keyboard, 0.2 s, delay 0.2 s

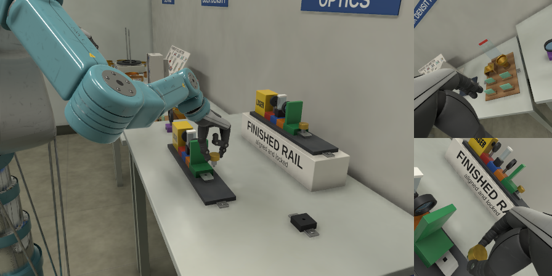R 24 375 849, 0 100 0, 85 0 52, 12, tips 15 28 124, 15 65 125, 6 45 63. L -452 205 1317, 0 100 0, -65 0 -76, 96, tips 15 12 123, 21 -106 124, 4 -106 125. Base. Camera 466, 0 36 93, 100 -1 0

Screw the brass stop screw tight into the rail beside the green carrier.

R> a1 f9 w1 x12
